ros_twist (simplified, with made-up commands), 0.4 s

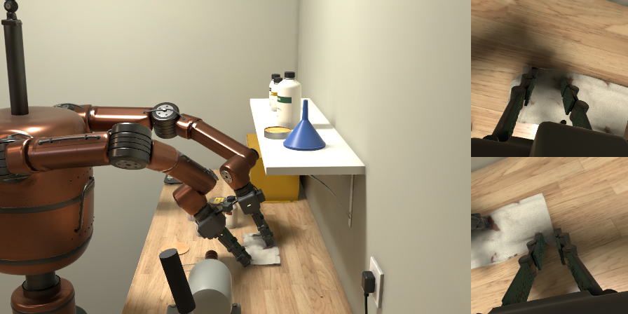R 696 -144 25, 64 -6 -77, -10 -100 0, 22. L 781 9 28, 42 6 -90, 0 -100 -6, 46. Camera 649 -1678 811, 1 96 -28, 100 -2 -1

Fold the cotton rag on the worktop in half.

right_twist: {linear: {x: 0.000, y: 0.000, z: 0.000}, angular: {x: 0.00, y: 0.00, z: 0.00}}
right_gripper: {position: 0.022}
left_twist: {linear: {x: 0.001, y: 0.033, z: -0.003}, angular: {x: -0.04, y: 0.00, z: 0.00}}
left_gripper: {position: 0.070}
